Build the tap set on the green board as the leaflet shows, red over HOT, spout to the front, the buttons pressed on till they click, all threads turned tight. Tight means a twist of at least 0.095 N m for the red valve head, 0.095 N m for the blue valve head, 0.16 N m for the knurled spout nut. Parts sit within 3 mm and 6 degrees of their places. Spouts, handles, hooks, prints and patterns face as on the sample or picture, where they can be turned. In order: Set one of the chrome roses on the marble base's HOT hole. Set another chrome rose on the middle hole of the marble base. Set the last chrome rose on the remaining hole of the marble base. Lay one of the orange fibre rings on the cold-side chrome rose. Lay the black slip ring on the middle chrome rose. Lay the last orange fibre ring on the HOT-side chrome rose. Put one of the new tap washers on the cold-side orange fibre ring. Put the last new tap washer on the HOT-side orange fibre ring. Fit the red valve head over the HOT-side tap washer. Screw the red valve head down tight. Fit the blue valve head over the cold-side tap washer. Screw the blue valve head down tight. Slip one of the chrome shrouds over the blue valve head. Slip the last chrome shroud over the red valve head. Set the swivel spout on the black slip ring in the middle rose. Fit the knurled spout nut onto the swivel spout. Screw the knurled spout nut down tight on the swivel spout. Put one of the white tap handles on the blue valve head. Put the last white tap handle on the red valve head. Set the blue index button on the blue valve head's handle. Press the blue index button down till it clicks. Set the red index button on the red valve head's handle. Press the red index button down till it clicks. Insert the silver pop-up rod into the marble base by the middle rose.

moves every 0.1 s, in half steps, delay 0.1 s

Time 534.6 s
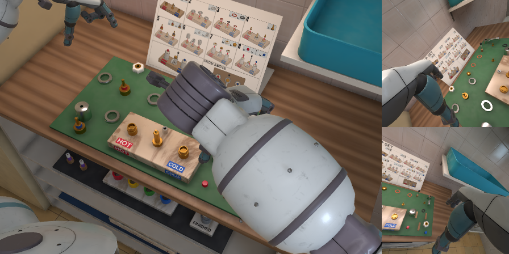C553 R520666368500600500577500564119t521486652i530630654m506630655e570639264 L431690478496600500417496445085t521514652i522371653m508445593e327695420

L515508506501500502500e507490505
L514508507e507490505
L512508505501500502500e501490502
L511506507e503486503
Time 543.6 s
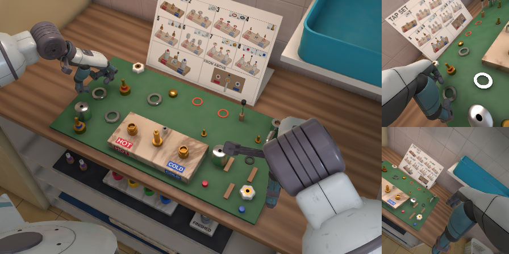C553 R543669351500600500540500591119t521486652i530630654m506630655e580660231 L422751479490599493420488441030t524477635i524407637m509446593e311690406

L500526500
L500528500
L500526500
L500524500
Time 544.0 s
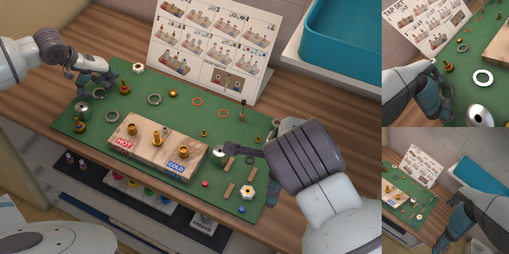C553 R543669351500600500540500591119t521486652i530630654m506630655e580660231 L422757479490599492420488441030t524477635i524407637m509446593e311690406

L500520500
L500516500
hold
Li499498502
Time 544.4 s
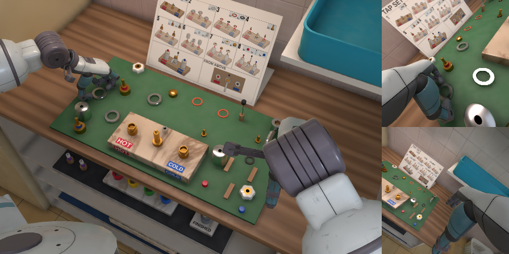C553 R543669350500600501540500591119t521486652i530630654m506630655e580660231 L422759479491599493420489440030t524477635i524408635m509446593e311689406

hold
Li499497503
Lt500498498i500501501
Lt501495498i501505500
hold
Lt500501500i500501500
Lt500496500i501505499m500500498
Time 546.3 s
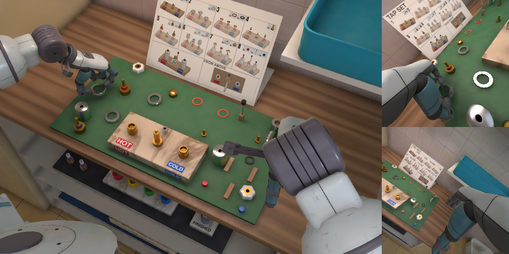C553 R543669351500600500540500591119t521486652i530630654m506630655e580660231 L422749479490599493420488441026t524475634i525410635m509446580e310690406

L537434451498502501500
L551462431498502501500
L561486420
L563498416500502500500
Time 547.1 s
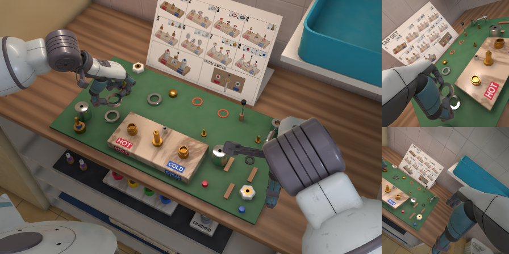C553 R543669351500600500540500591119t521486652i530630654m506630655e580659231 L444737449490599493419488442027t524475634i525410635m509444579e317689412

L553510429
L542514444500502500500
L524518467
L510520487
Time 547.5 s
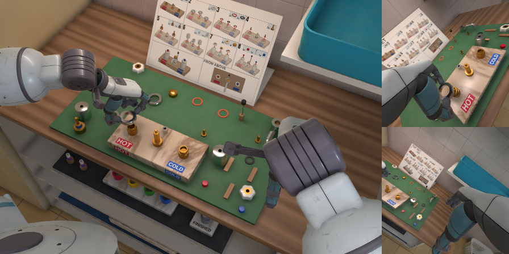C553 R543669351500600500540500591119t521486652i530630654m506630655e580659231 L454740435490599493418488444027t524475634i525410635m509444579e323689417

L502514499
L500506500499500498500
hold
hold
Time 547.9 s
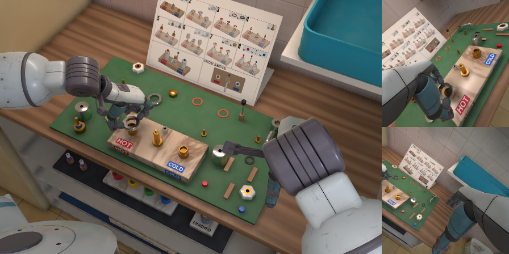C553 R543669351500600500540500591119t521486652i530630654m506630655e580660231 L454742435490599493418488444027t524475634i525410635m509444579e323689417

L499500498500500497500
L499504496503500495500
L499508496
L500514497
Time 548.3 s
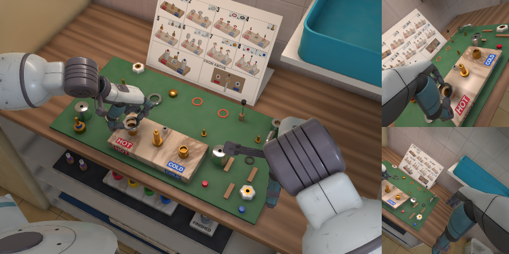C553 R543669351500600500540500591119t521486652i530630654m506630655e580660231 L455743434492600494418491444027t524475634i525410635m509444579e321689416

L500522500
L500528500
L500526500
L500524500
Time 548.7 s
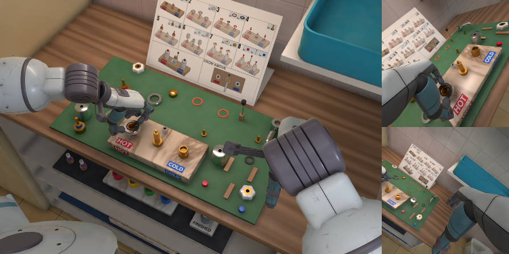C553 R543669351500600500540500591119t521486652i530630654m506630655e580660231 L455747434493600494418491444027t524475634i525410635m509444579e321689416

L498518501
L500512500
hold
L500502500
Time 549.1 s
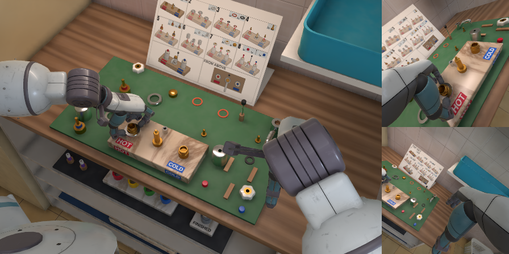C553 R543669351500600500540500591119t521486652i530630654m506630655e580660231 L454751434493600494418491444027t524475634i525410635m509444579e321689416

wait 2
Lt501489496i502510497m500500499
Lt500496499i500504499m500500499
Lt500501500i500499500m500500501
L500498500m500500501
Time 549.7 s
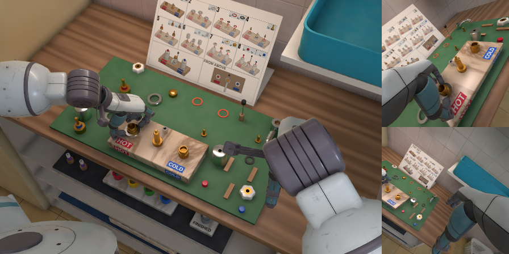C553 R543669351500600500540500591119t521486652i530630654m506630655e580660231 L454751434493600494418491444027t524475634i525410635m509444579e321689416

Lt500501500i500499500
Lt500502500i500499500
Lt500504503i499497503
Lt499504505i499496505
Lt499503504m500500501
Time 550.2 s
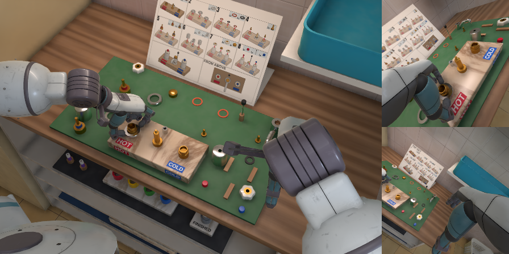C553 R543669351500600500540500591119t521486652i530630654m506630655e580660231 L454750434493600494418491444031t524478636i524408636m509444580e321689416

Lt499501502
Li499496503
R501502502 Li499496503
L500504500t501500500i499495503
L500502500i499494502
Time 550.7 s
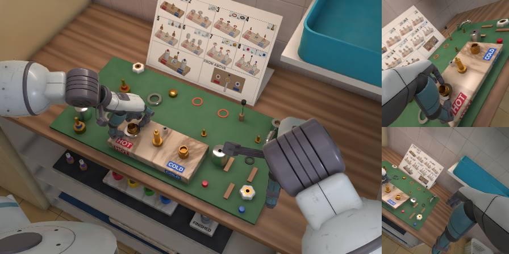C553 R543669350500600500540500591119t521486652i530630654m506630655e580660231 L455750434493600495418492444033t523480639i524408639m509444581e321689415

L501500502
L500492503i499494501
L500480503i499495501
L494464508498500501500i500499500m500501503
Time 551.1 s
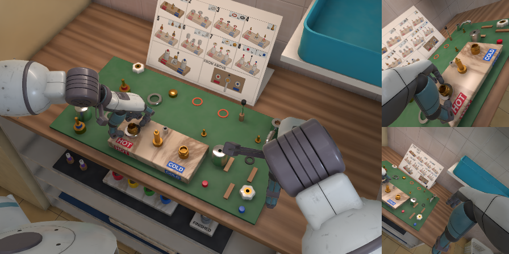C553 R543669351500600500540500591119t521486652i530630654m506630655e580660231 L454748434493600494418491444036t524480639i523402641m509444581e321689416

L483456517497502500500t499499499i500503499m500501506
L463470537494502500500m500501509
L445490556494502500500m500500507
L437506568494500500500m500500506
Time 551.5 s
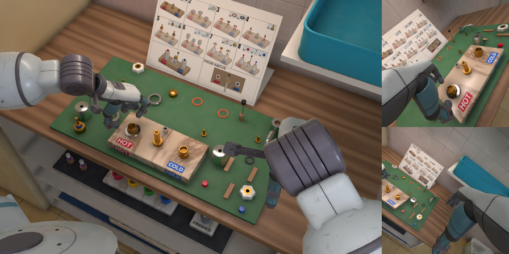C553 R543669350500600500540500591119t521486652i530630654m506630655e580660231 L449741440493599492417489445034t523479638i523404640m509446588e316688411

L439514567494500500500
L448520557496502498500e474500475
L458522543496502498500m500500501e482504481
L477522525
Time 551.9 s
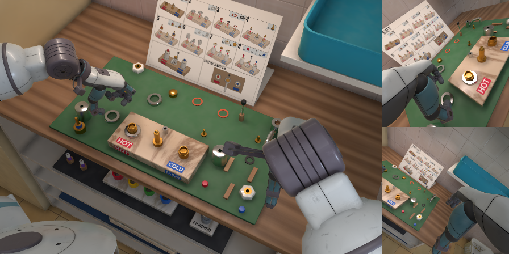C553 R543669351500600500540500591119t521486652i530630654m506630655e580660231 L437745452494599488417488446033t523479638i523404640m509446592e310687406

L491522511
L498514501
hold
hold
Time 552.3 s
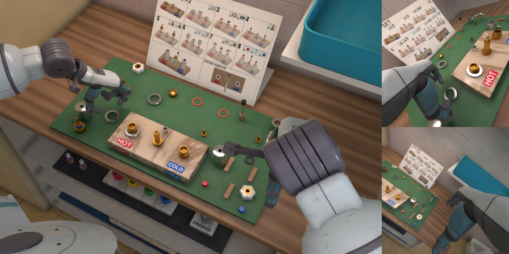C553 R543669351500600500540500591119t521486652i530630654m506630655e580660231 L435748455494599487417488446033t523479638i523404640m509446592e310687406

L502510499t501498497i501502497
L503520497t501497500i501503500
L503524497t501499498i501501498
L503524497t500498500i500502500
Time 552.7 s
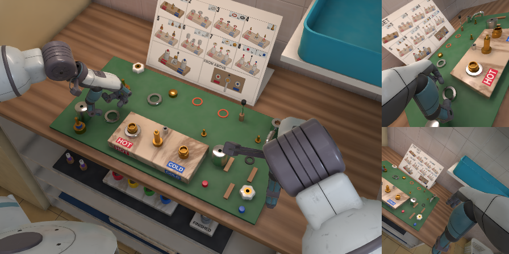C553 R543669351500600500540500591119t521486652i530630654m506630655e580660231 L436751454494599487417488446030t524477637i524407639m509446592e310687406

L502524499t500495499i500505498m500500497
L500526500t500501499i500500499m500500501
L501526502m500500501
L500526500
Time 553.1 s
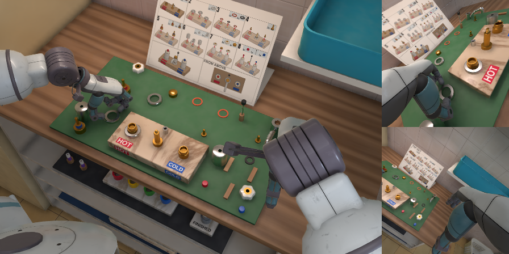C553 R543669351500600500540500591119t521486652i530630654m506630655e580660231 L436756454494599487417488446027t524475636i524409637m509446592e311687406

L500520500t500501500
L500514500
L499512498501500502500i499498501
hold
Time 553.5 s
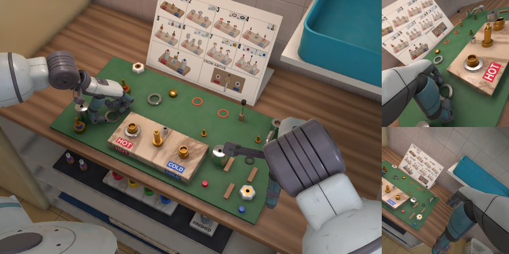C553 R543669350500600500540500591119t521486652i530630654m506630655e580660231 L436759454494599488417489446029t524477635i525408635m509446593e311687406

Li499497502
Li499497503
Lt500499498i500501501
Lt501495498i501505500
hold
Lt500500499i500502500
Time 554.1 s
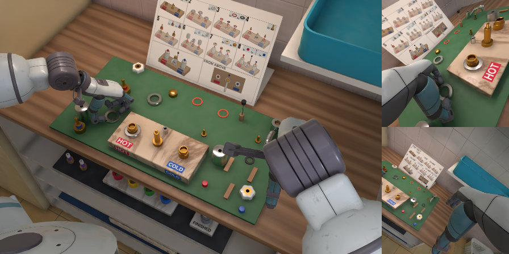C553 R543669350500600500540500591119t521486652i530630654m506630655e580660231 L436759454495599489417489446028t524475634i525409635m509446593e311687406

Lt500496499i500505499m500500499
Lt500491498i501510497m500501496
Lt501486497i502514496
Li502513497m500500496
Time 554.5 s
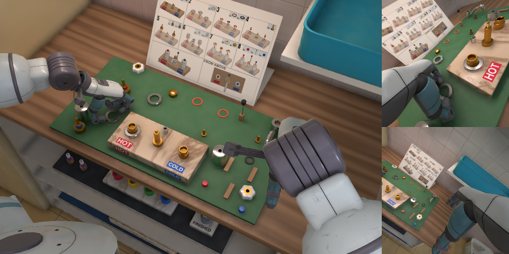C553 R543669350500600500540500591119t521486652i530630654m506630655e580660231 L436759454494599488417489446026t524475634i525410634m509446590e311687406

Lt501486496i502514497m500500496
Lm500500496
Lm500500496
L497496500m500500496
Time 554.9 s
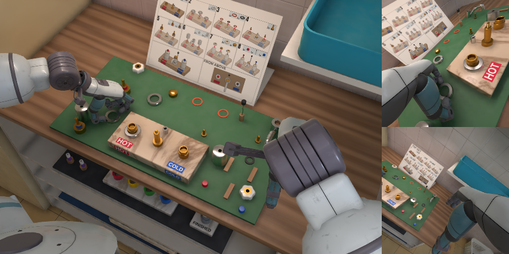C553 R543669350500600500540500591119t521486652i530630654m506630655e580660231 L436759454494599488417489446026t524475634i525410634m509446585e311687406

L499482498
L506458492498502501500m500500496
L518442485500504500500
L538436471500508500500
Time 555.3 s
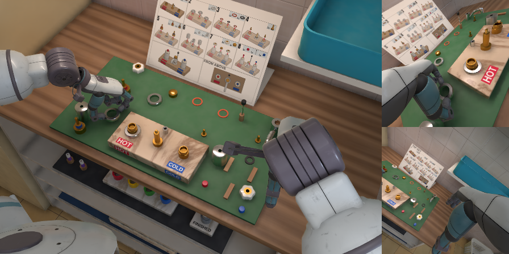C553 R543669351500600500540500591119t521486652i530630654m506630655e580660231 L437752453494599488416488447026t524475634i525410635m509446581e311687407

L558440457500510500500m500498498
L568446448498510501500
L571452445498510501500
L573454444500510500500
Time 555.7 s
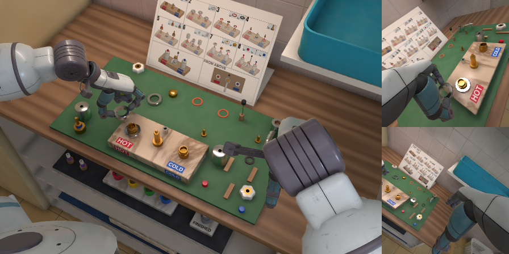C553 R543669351500600500540500591119t521486652i530630654m506630655e580660231 L451740442492599488413488453027t524475634i525410635m509444579e319688414

L574454443500510500500
L573456444500510500500
L573462444500510500500e568500547
L570486446500510500500e564500542
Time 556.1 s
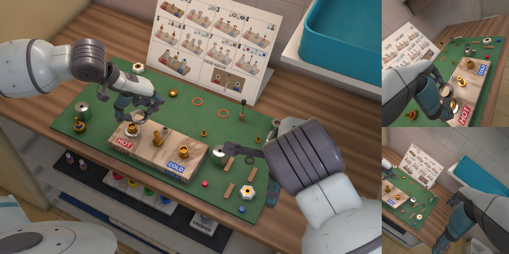C553 R543669351500600500540500591119t521486652i530630654m506630655e580659231 L466731430491599489409488460027t524475634i525410635m509444579e333689424

L562516453499510498500e557500533
L538546471497508500500
L514556491499506498500
L500550500500504500500
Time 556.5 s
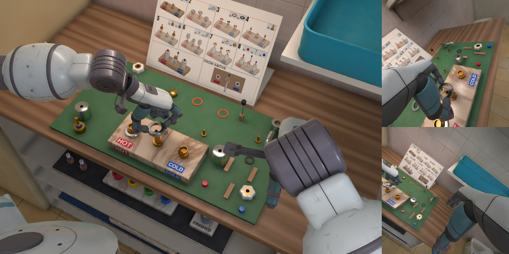C553 R544669351500600500540500591119t521486652i530630654m506630655e580660231 L475738424491599489407487465027t524475634i525410635m509444579e341690428

L497532500
L500514500
hold
hold
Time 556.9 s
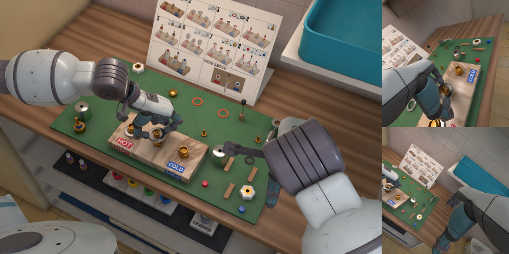C553 R543669351500600500540500591119t521486652i530630654m506630655e580660231 L475742424490599490407487466027t524475634i525410635m509444579e340691428

hold
L499502498502500496500
L499504498502500493500
L499508498500500494500
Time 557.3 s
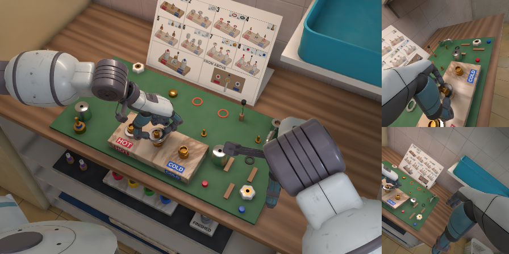C553 R543669351500600500540500591119t521486652i530630654m506630655e580660231 L475743424493599490407490466027t524475634i525410635m509444579e339691427

L500512500
L500522500
L501528502
L500528500
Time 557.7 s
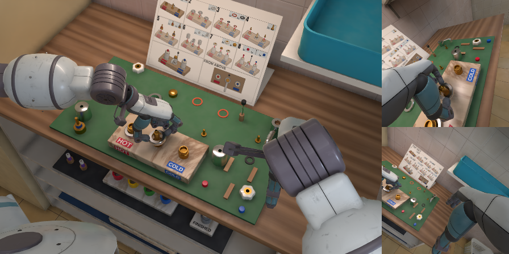C553 R543669351500600500540500591119t521486652i530630654m506630655e580660231 L474746424494599490406491466027t524475634i525410635m509444579e338691427

L500524500
L500520500
L500514500
hold
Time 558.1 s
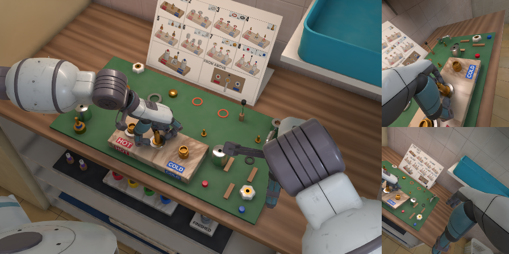C553 R543669351500600500540500591119t521486652i530630654m506630655e580660231 L475751424494599490406491466027t524475634i525411635m509444579e338692427

hold
Lt501493498i501507499
L502500499t500501500i500501500
L502498499i500499500
L502496499t500501500
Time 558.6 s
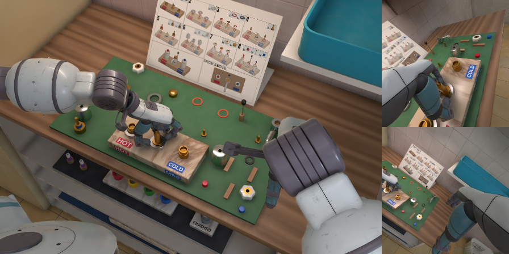C553 R543669351500600500540500591119t521486652i530630654m506630655e580660231 L475751424494599490406491466027t524475634i525411635m509444579e338692427

L500494500t500501500i500499500
L500492500t500502500i500498500
L500484500t499504505i499495505m500501503
L498476501500498500500t499503504m500501507
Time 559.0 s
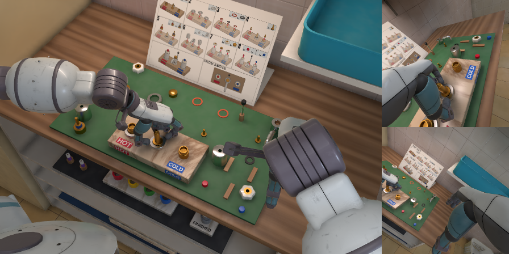C553 R543669351500600500540500591119t521486652i530630654m506630655e580660231 L475749424494599490406491466030t524477634i525409635m509444579e338692427

L498462510501492502500m500500507
L497456524500484503500m500500508
L493466553500476503500m500500507
L490484579503470503500m500501506
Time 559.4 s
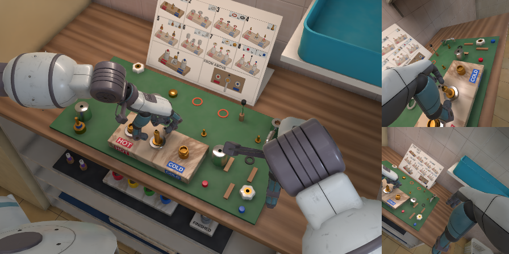C553 R543669351500600500540500591119t521486652i530630654m506630655e580660231 L474743426494599490409490460034t523480638i524405640m509445586e338691427

L488500591503468503500
L486508593503468503500m500500502
L486510593503468503500
L488510591503468503500e511496507
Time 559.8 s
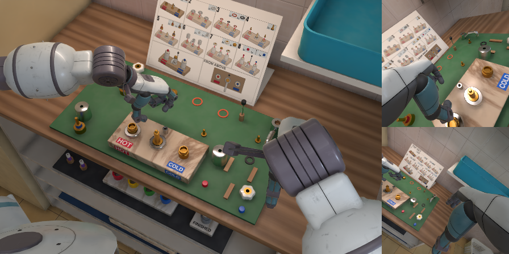C553 R543669351500600500540500591119t521486652i530630654m506630655e580660231 L471742446494599489422489439034t523479638i524405640m509446592e339692428

L488512591504468505500
L488512591504468505500
L489516580503472503500
L492518562503478503500
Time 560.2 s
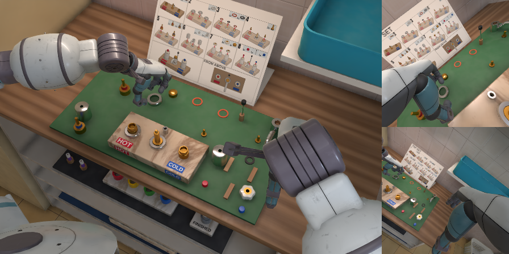C553 R543669351500600500540500591119t521486652i530630654m506630655e580660231 L469744465494599489438487422034t523479638i524405640m509446593e342692429

L496520535504488502500
L498522513503496500500
L498514501
hold
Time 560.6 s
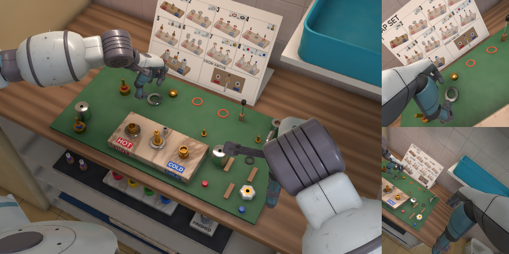C553 R543669351500600500540500591119t521486652i530630654m506630655e580660231 L468748472494599489445488418034t523479638i524405640m509446593e343693430

L500500500
hold
L500502500t501498497i500502497
L502510499t501497499i500503499
L503518497t501499498i500501498
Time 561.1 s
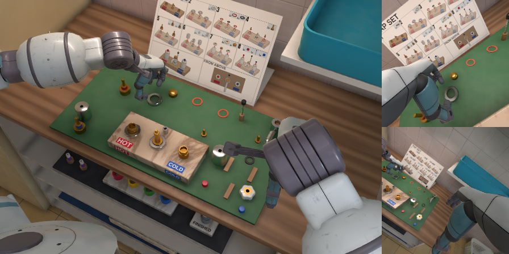C553 R543669351500600500540500591119t521486652i530630654m506630655e580660231 L468749472494599490445488418032t524478637i524406638m509446593e343693430

L505524496501500502500t500498500i500502500
L503524497t500495499i501505499m500500496
L503526500t500500499i500499499m500500501
L500526500i500498499m500500501
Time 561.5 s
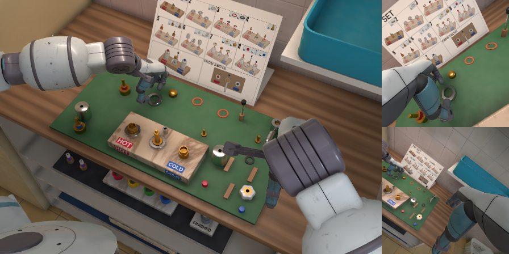C553 R543669351500600500540500591119t521486652i530630654m506630655e580660231 L469753471493599490445488418027t524475636i524410638m509445591e344694430

L500526500
L500524500
L500520500
L500516500
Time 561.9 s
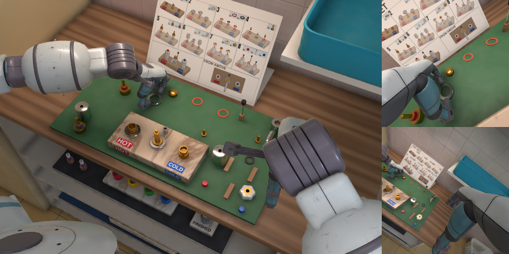C553 R543669351500600500540500591119t521486652i530630654m506630655e580660231 L469758471493599490445488417030t524477635i524407636m509446593e344695430

hold
hold
Li499498503
hold
